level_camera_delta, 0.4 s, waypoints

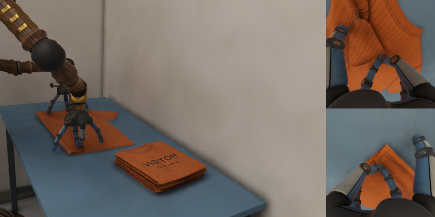R -362 654 1432, 0 100 0, -54 0 84, 0, tips 0 -6 177, 118 0 177, 0 13 177, -116 0 177. L -548 641 1909, 0 100 0, -55 0 83, 0, tips 0 8 180, 118 0 176, 0 -9 178, -118 0 176. Base. Camera 1489, 2 30 96, 100 -7 0

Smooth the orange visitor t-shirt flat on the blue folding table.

R500500500t500526480i500500500m500463471r500500500 L502500501500500501535t500518498i527500483m501481501r473500482 B500500500
